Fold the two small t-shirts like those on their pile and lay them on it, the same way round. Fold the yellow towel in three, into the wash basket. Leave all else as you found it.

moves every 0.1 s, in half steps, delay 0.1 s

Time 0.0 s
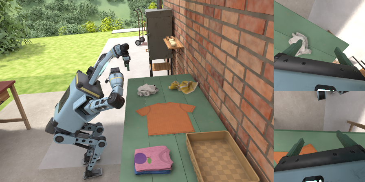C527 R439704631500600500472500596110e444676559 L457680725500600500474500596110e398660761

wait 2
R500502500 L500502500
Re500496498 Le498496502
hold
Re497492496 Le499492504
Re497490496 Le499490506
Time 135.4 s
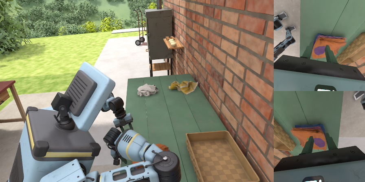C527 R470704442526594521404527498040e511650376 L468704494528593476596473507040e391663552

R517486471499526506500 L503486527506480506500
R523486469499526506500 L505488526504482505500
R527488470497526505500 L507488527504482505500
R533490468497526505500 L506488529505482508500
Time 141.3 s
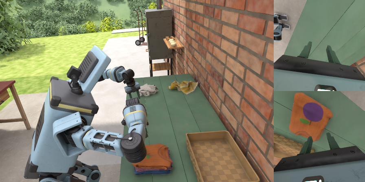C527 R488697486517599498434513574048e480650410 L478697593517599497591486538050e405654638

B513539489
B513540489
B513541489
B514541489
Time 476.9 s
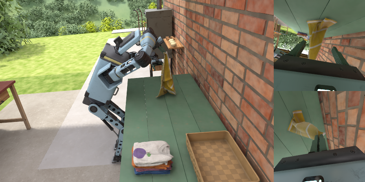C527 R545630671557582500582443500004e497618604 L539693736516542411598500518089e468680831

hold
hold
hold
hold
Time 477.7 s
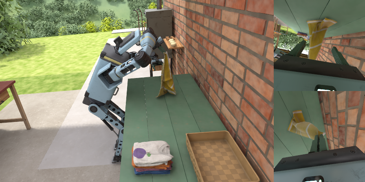C527 R545630671557582500582443500004e497618604 L539693736516542411598500518089e469680831

hold
hold
hold
hold
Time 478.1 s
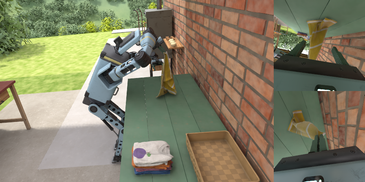C527 R545630671557582500582443500004e497618604 L539693736516542411598500518089e469680831

hold
hold
hold
hold
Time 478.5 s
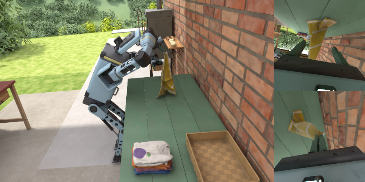C527 R545630671557582500582443500004e497618604 L539693736516542411598500518089e469680831

hold
hold
hold
hold
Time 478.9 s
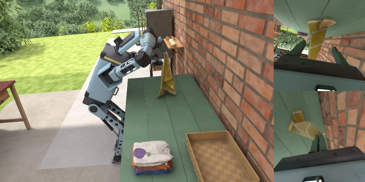C527 R545630671557582500582443500004e497618604 L539693736516542411598500518089e469680831

hold
R504510492500500500500 L502500500504502496500
R506524482502502502500 L504502500510506492495
R512540472506504504500 L506502498516510486500
R514548466508504506500 L506504498520514482496
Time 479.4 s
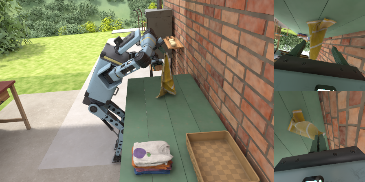C527 R546632670556583500583444499004e497620602 L540693736516545412599496516084e469679830

R516554462508504506500 L508504498520514480500
R516554462508506506500 L510504498520514480496
R516554462510506506500 L510504498522514480500
R516552464510506506500 L510506496522514480497
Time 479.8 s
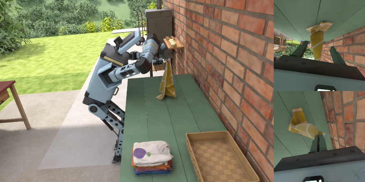C527 R549644662553585503585448492004e497628593 L541694736514555418598481504076e474678828

R516552464508506506500 L510506496522514480500
R516552464508506506500 L510506496522514480496
R516554464510508508500 L510506496522516482500
R514552466510508508500 L512506494520518484497e526486484
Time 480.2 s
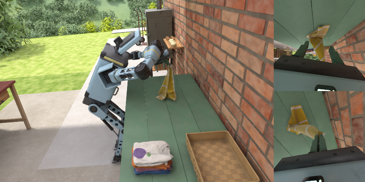C527 R553655654549587507587452485004e495636586 L543696735515566426594466489069e479677825

R516552468508508510500 L512506494520520486500
R516552468506508510500 L512506494522520490497
R516552468506508510500 L514508492522522492500
R516550466506508510500 L516508488522522490500
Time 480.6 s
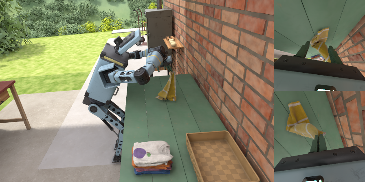C527 R556666647543590509589459478004e493644581 L546697734512575435587460470063e485674821

R518550468508508510500e490520484 L516510486522522490500
R518550468508508510500 L516510486522522490495
R516550468506508510500 L516510486522522492500
R516552468506510510500 L518510484522522492497
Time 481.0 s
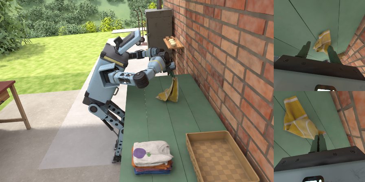C527 R560677640537592512590467471004e491649577 L549699731508584447577461449058e493672814

R516552470508510510500 L518512482522522490500
R516552470508508510500 L518512482522522490497
R516550470506508508500 L518514482522522492500
R516552470506508510500 L518514482522522490500
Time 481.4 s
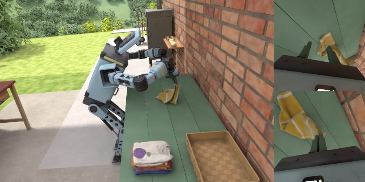C527 R563689633531594514590476463004e490654575 L553702727506592460564466431052e500669805

R516554470506508510500 L518516482522522490500
R516554470506510510500 L518516480520524492495
R516554470506512510500 L518518480518526494500
R514554472506512512500 L518520478518526496500
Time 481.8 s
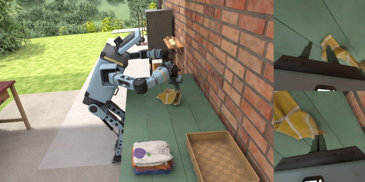C527 R567700627525595517589484457004e490659575 L557705723506596474549474416047e505667796

R514556472504514512500 L520524476516528496500
R514558470504514512500 L520526474516528496496
R514558470504514512500 L520528474516528496500
R514558470504512512500e512514516 L520530474516528496500e516492450
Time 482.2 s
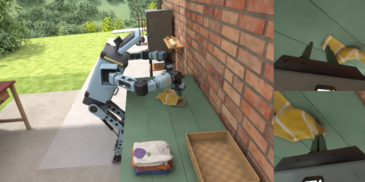C527 R570712620519597518585493448004e491664577 L561710718505599485529484406043e509666785

R514558472504512512500 L520532472516528496500
R514554472504512512500 L520532472516526496497
R510546478504510510500 L514528476514522498500
R508532484502508506500 L510520484510516498500
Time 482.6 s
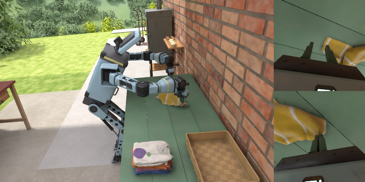C527 R573725614511597520580503440004e494668580 L565717712506600496508496400040e512665773

R504516492500506504500 L506510492504508498500
hold
hold
hold
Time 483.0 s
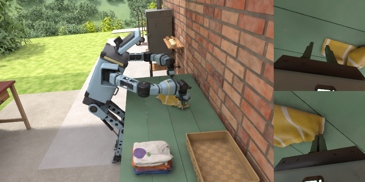C527 R574729612509598520578506437004e495670582 L567720710507600500501500400040e513666769

R510496496500500498500
R520494492500500494500
R530492490498502492500
R536494486496502490500
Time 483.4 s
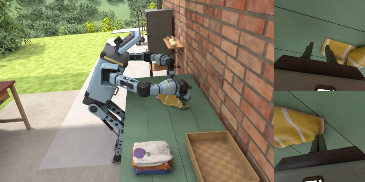C527 R577729611511597520578504437004e496670583 L567720710507600500501500400040e513666769

R540496484496502488500
R540502484498502488500
R538508482500502488500
R538514484500502488500
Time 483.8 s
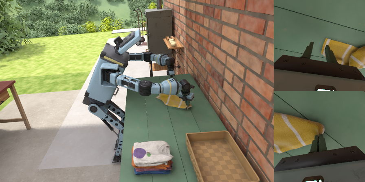C527 R585728608518597518577497437004e499669587 L567720710507600500501500400040e513666769

R530516486500502490500
R522514490498502494517
R512504492498502496500
R506492496500500498520
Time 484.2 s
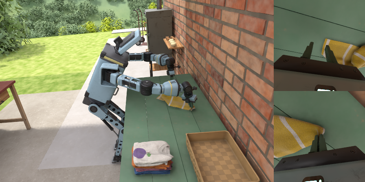C527 R591731605525595518576492436007e501671591 L567720710507600500501500400040e513666769

R502484496498500500500
R500478500496500504506
R496476502496500504500
R494474502496502502503
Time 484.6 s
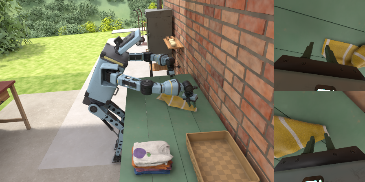C527 R592728605524596516576492436033e502670592 L567720710507600500501500400040e513666769

R492480500498502502500
R494484502500500502500
hold
hold
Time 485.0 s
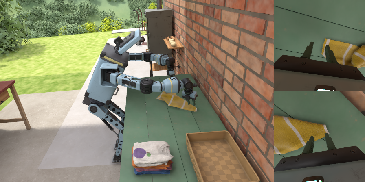C527 R591724605523596515576492435036e501667590 L567720710507600500501500400040e513666769

hold
R486490514498500502500 L500500496
R472478530496502506500 L500500492
R458466546496502508500 L500500488500500502500
